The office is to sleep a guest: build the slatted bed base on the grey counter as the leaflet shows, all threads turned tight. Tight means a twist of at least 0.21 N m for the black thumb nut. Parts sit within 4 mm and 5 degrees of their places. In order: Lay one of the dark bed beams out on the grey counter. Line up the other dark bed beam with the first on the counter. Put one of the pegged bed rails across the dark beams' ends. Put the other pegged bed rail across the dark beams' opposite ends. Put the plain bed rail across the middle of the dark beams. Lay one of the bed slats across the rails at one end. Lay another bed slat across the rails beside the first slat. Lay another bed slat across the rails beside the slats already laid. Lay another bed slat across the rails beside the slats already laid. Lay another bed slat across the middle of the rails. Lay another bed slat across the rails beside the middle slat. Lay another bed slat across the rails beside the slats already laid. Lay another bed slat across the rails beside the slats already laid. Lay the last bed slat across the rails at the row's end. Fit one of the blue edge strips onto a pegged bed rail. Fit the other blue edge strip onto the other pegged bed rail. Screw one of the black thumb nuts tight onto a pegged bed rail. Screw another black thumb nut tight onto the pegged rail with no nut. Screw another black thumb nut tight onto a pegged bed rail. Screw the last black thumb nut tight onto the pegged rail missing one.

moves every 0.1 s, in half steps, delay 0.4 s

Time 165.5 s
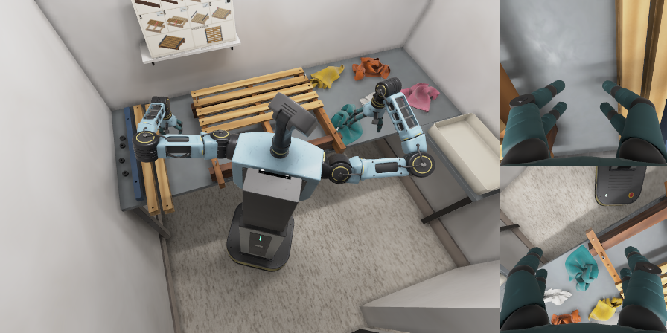C562 R631730429500600500403500523112t519434631i519566631m481566631r481434631e657704365 L401781452500600500401500488052t518534631i519466631m481466631r481534631e408703381

B459524487
B468519490
B478512493
B489506497
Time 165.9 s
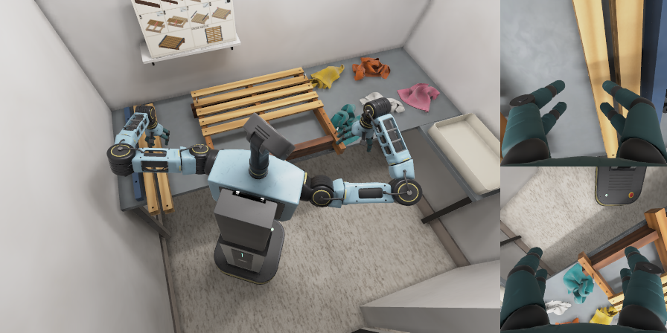C562 R615730404500600500404500528112t519434631i519566631m481566631r481434631e638704339 L387781439500600500400500493052t518534631i519466631m481466631r481534631e390703368

hold
hold
hold
hold
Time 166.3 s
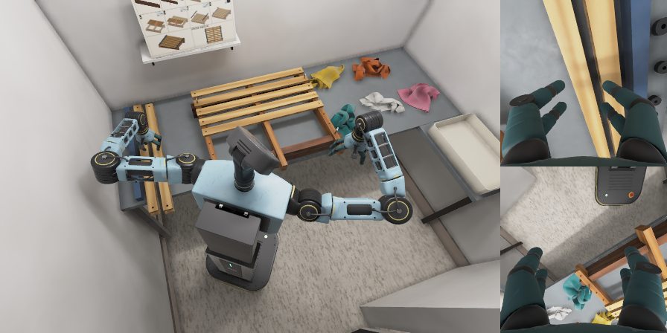C562 R606730391500600500405500530112t519434631i519566631m481566631r481434631e626704324 L379781432501600500400501496052t518534631i519466631m481466631r481534631e379703360

hold
hold
hold
hold
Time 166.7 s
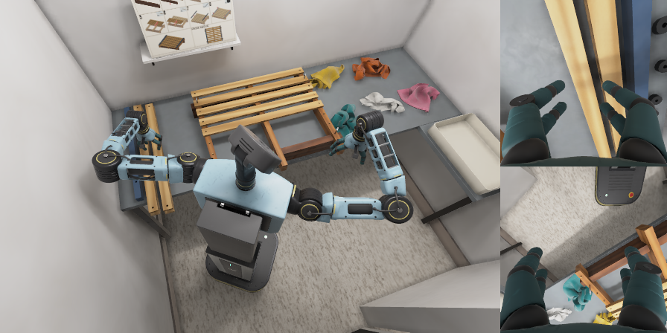C562 R607730392500600500405500530112t519434631i519566631m481566631r481434631e625704323 L380781433500600500400500496052t518534631i519466631m481466631r481534631e378703360

L501490504500492500500
L501482506500482500500
L500482512500474500500
L500490514500468500500
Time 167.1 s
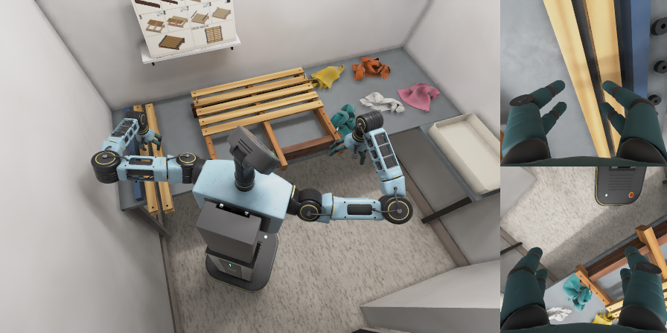C562 R607730392500600500405500530112t519434631i519566631m481566631r481434631e625704323 L379781433500600500400500496052t518534631i519466631m481466631r481534631e378703360

L501520518500468500500
L501550518500470500500
L500570514500478502500
L499572508500486502500
